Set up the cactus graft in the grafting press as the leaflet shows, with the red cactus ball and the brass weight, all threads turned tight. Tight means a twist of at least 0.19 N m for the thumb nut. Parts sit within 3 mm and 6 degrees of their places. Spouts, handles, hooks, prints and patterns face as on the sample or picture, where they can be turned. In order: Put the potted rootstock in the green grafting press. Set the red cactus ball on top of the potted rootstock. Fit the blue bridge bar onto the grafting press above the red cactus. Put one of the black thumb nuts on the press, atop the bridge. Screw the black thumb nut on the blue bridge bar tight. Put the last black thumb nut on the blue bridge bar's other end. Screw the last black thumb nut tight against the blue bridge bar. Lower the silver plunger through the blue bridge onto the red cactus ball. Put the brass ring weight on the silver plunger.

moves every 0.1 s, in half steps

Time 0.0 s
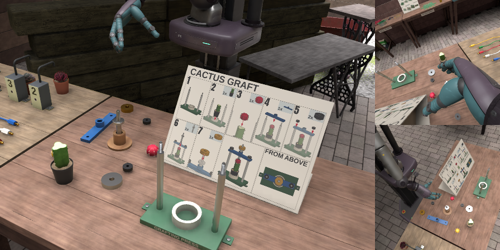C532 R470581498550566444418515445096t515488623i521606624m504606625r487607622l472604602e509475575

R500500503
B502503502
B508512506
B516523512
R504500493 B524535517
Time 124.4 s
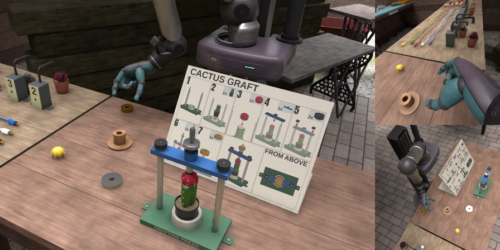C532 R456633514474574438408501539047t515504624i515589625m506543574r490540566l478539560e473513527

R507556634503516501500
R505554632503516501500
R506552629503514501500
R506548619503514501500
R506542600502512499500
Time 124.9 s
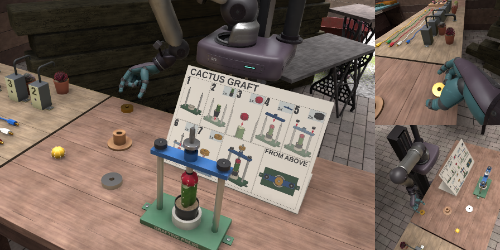C532 R457644539468575442412500548047t515504624i515589625m506543574r490540566l478539560e467527545

R505532574
R504518545502506499500
hold
hold
hold
hold
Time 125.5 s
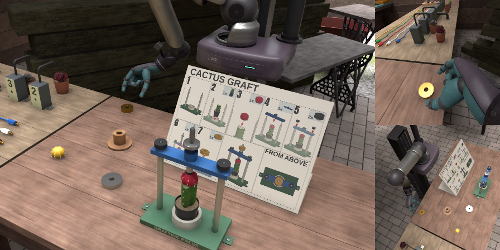C532 R457647547467576444414500551047t515504624i515589625m506543574r490540566l478539560e466531551

hold
hold
R501500497
R502500496
R504500495
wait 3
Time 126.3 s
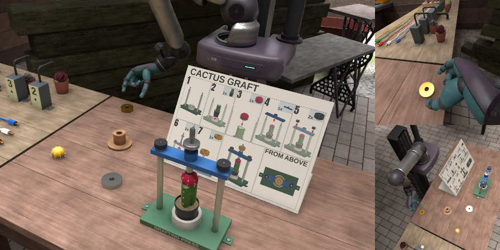C532 R457647546467576444414500551047t515504624i515589625m506543574r490540566l478539560e466531551

R495516489
R490532478
R484550470
R483556465
R483552468
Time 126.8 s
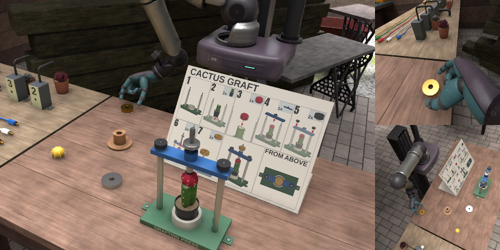C532 R455655542467575443414500551047t515504624i515589625m506543574r490540566l478539560e464537549

R486544473
R490528482
hold
R499504496
hold
hold
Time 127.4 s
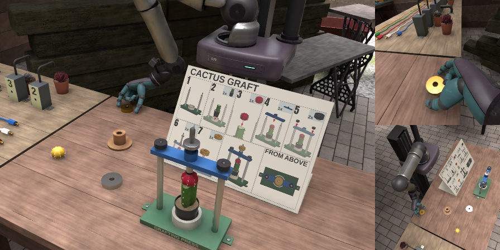C532 R453660539467576444414500551047t515504624i515589625m506543574r490540566l478539560e462543548

Rt500506500i500495500
R503500501499502498500t500512500i500489500
R503500501500502500500t500512500i500489500
R503500501501500502500t500511500i500488500
Rt500509500i500489500
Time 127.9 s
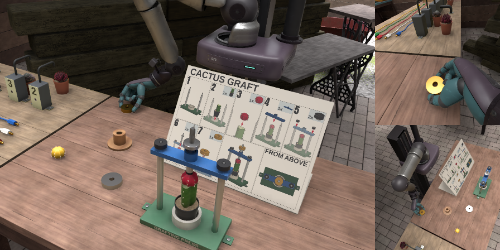C532 R453660539466576444414500552029t515516624i515577626m506543574r490540566l478539560e462543548

Rt500501500i500499500
Rt500503499i501494499m500500499r500500499l501500499
Rt500510498i502487497m500500497r500500497l501500497
Rt500515497i502482496
Rt500516497m500500497r500500497l501500497
R500496500t500518497i501483497m500500497r500500497l501500498
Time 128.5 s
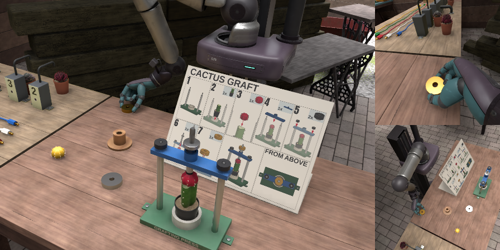C532 R453660539466576444414500551027t516517624i515574625m506543571r490540563l479539557e462543548

R500480500i502483497m500500497l500500498
R500462500m500500497r500500497l500500498
R502442496t502518497m500500497l500500498
R502432489500498500500m500500497r500501497l500501498
R503426459500494500500
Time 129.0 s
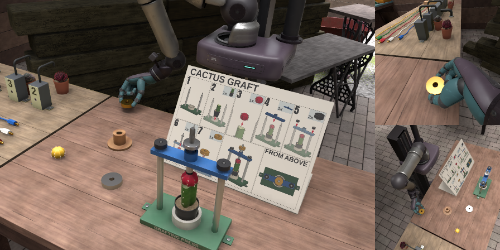C532 R453653539466576444414500551027t514517624i515574625m506543566r490540559l479540553e464536546

R502428426500488500500m500500497r500501498l500501498
R503432391500484500500
R504436371500482500500
R504440361498480501500m500502499r500501499l500501499
R505442358498480501500
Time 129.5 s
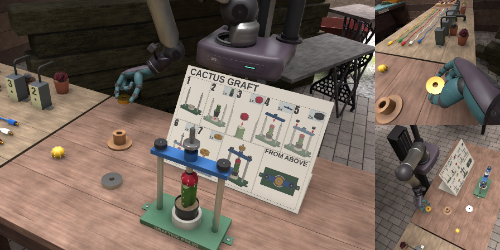C532 R453641522471576442410500544027t515517624i515574625m506543563r490541557l478541551e468520533

R508442359498480501500
R513440360500480500500r499501499
R521438360500478500500
R527438363500478500500
R536436364500478500500
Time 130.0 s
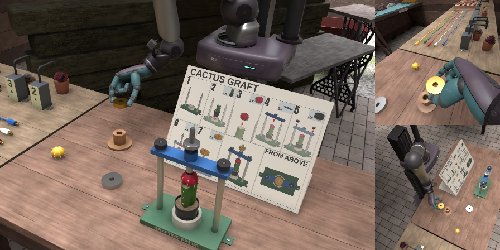C532 R456628491480576438404500530028t515517624i515574625m506545563r490542556l478542551e479505516

R543436369498480501500
R551434373498480501500
R561436376499480498500
R568434380499478498500
R575434383500478500500
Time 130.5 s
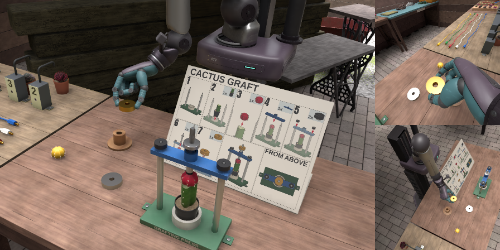C532 R466616465489576435401500516028t515517624i515574625m506545563r490542556l478542551e496492506

R581434389500478500500
R585436391500480500500
R587436394500480500500
R587436394497480499500t503518497r500501500
R589434396497480499500
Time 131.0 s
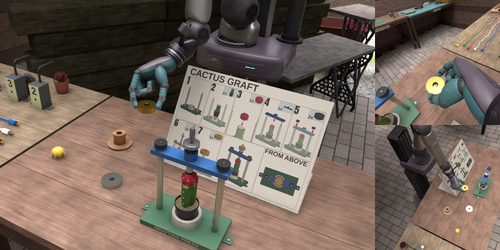C532 R483604443498576435400500502028t515517624i515574625m506545563r490543556l478542551e516483503

R587434394499480498500
R587434394500480500500
R587436394500480500500
R582440400500480500500
R573448409499482498500
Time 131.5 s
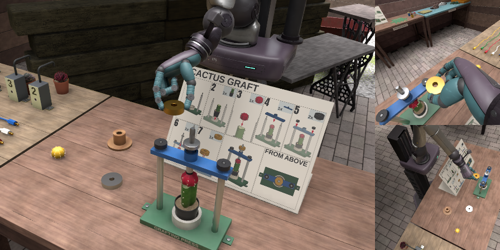C532 R500592422507576435401500489028t516517624i515574625m506545563r490543556l478542551e529479505

R553466425
R534484443
R518496466
hold
R502498496
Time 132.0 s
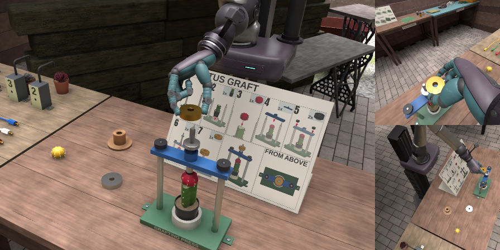C532 R507588410511576435401500484028t516517624i515574625m506545563r490543556l478542551e531479502

hold
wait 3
R498498504
R497498507
hold
hold
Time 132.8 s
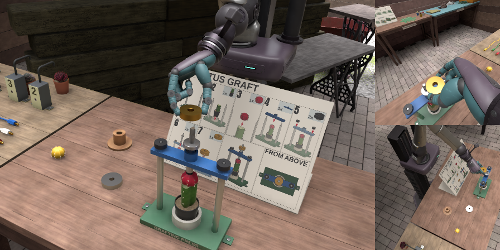C532 R507588410511575435401500484028t516517624i515574625m506545563r490543556l478542551e531479502

hold
hold
R503498486
R505500468
R506504452
R507510449
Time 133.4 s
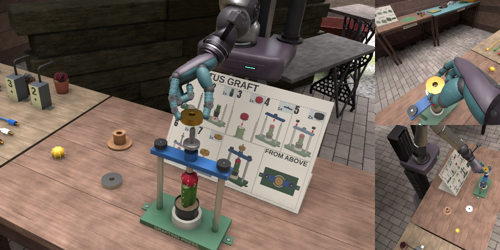C532 R508588405511575435401500484028t516517624i515574625m506545563r490543556l478542551e530481499

R505516465
R504520481
R502524496
R498526501
R499528503
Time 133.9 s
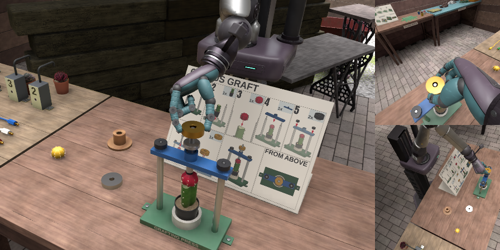C532 R509593401511575435401500484028t516517624i515574625m506545563r490543556l478542551e528484492

R498528504
R499528503
R499526503
R499518503
Rt500517496
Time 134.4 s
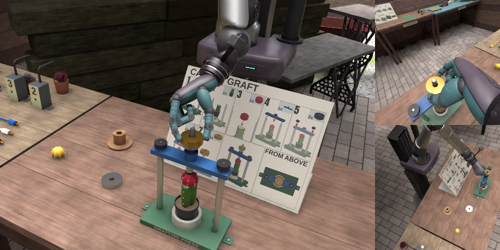C532 R509599401511575435401500484028t516517624i515574625m506545563r490543556l478542551e526487488

hold
hold
hold
R498500504t501513498i501487497
R498500504501502497500t500504500i500495500
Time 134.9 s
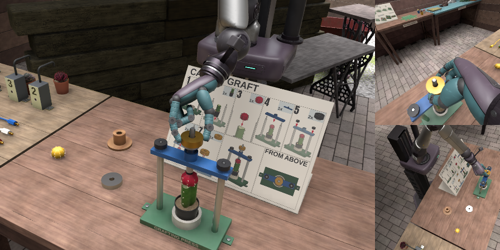C532 R509599401511575435401500484028t515517624i515575625m506545563r490543556l478542551e525487487

R498500504500502500500t500499500i500501500
R499500503500500500500t500497500i500503500
Rt500495500i500505500
Rt500488500i500513500m500499505r500498503l500498504
Rt500492500i500510500m500498507r500499503l500499503
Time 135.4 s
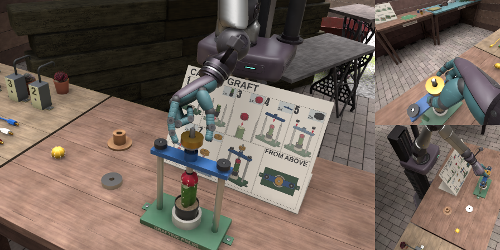C532 R509599401511575435401500484042t515508624i515585626m506544566r490542558l478540553e525487487

Rm500498507r500498507l501498506
Rm500500506r500500504
Rm500500504r500500504l500500503
R499496506m500500503r500500502l500500502
R497482514r500500502
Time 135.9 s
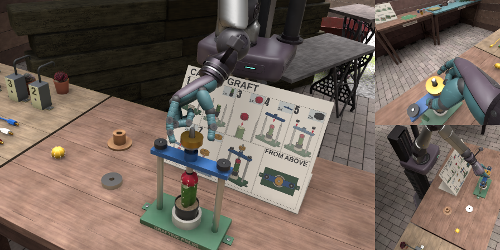C532 R509599402511575435401500484045t515506624i515588626m506543574r490541564l478539558e525487487

R496464527
R494446541r500499501l501500501
R491436554r500499501
R486442572
R484454591r500500501
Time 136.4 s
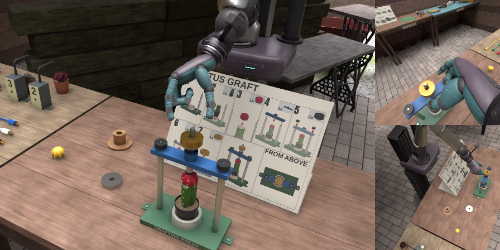C532 R507589411511575435401500484045t515506624i515588626m506543574r490540566l479539559e530480499

R480472606
R480486613
R482494605
R487500587
R491500557
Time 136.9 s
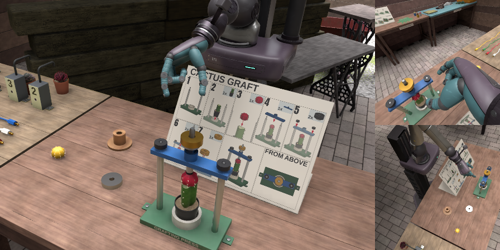C532 R504586430511575435401500484045t515506624i515588626m506543574r490540566l479539559e536475515

hold
R499500513
hold
hold
hold
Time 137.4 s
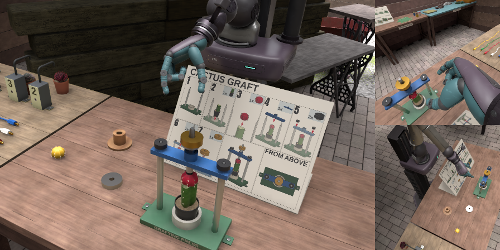C532 R504586432511575435401500484045t515506624i515588626m506543574r490540566l479539559e537475517

hold
hold
hold
hold
hold
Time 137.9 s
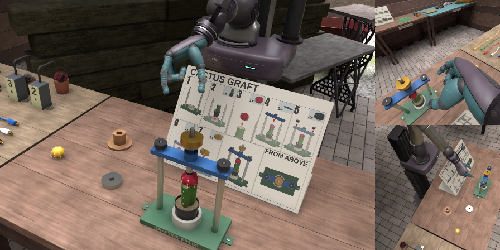C532 R504586432511575435401500484045t515506624i515588626m506543574r490540566l479539559e537475517

done
